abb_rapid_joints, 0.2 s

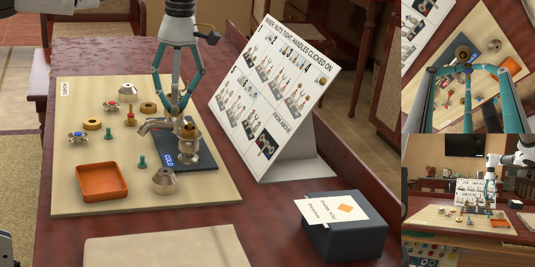R joints 59 47 -53 65 -114 92 1, 616 -364 147, -1 1 -100, -98 -17 1, 19, tips 0 -15 199, 15 8 200, -13 8 200. Torso joints 435. Base. Camera 298 -1375 626, 31 83 -45, 94 -33 6
MoveAbsJ [58.7,46.6,-53.3,64.7,-114.3,92.0,0.7], vmax, fine, tool0;
g_MoveTo 18.7;
Set_thumb [0.0,-14.6,198.9];
Set_index [15.1,8.4,199.8];
Set_middle [-13.4,7.6,199.9];
Set_torso [435.2];
Set_base [0.0,0.0,0.0];

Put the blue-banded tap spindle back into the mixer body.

MoveAbsJ [61.7,43.3,-53.7,56.3,-115.9,90.8,-3.9], vmax, fine, tool0;
g_MoveTo 3.9;
Set_thumb [0.0,-6.3,196.5];
Set_index [3.5,1.9,195.5];
Set_middle [-0.7,0.4,195.1];
Set_base [-0.1,0.0,0.0];
